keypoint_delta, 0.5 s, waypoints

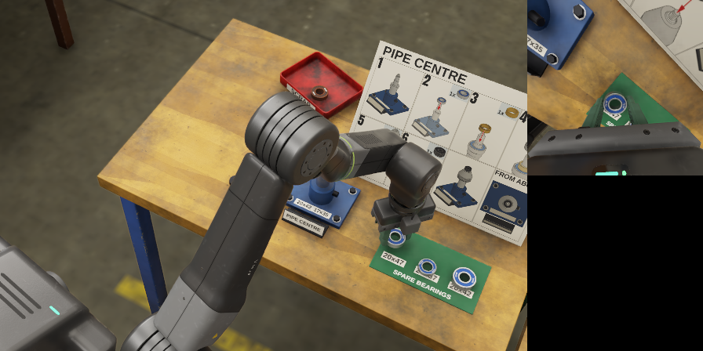R 282 1232 755, 0 100 0, 96 0 28, 41. Base. Camera 1266, 1 81 59, 100 -1 0

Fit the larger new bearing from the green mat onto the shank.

R467395526510501503491501497 B500500500
